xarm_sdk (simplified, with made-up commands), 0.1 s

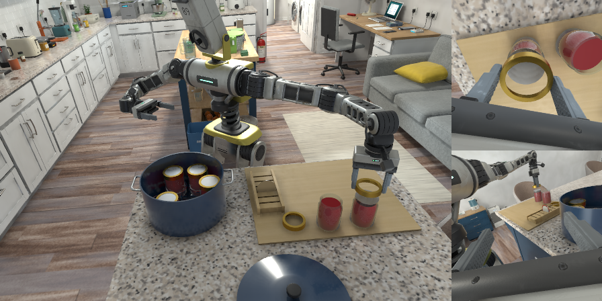R 298 -91 1130, -16 99 0, 99 16 1, 104. L 231 728 1063, 0 0 -100, 33 -94 0, 72. Base. Camera 1036 888 1664, -64 -56 -53, -63 78 -7
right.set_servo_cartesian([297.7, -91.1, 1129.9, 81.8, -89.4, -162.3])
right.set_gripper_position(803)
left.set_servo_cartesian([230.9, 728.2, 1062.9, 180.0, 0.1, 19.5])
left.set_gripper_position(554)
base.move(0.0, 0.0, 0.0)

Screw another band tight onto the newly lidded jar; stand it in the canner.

right.set_servo_cartesian([297.8, -90.7, 1129.7, 83.0, -89.4, -163.5])
left.set_servo_cartesian([231.8, 728.8, 1042.1, 179.9, 0.0, 19.5])
left.set_gripper_position(477)
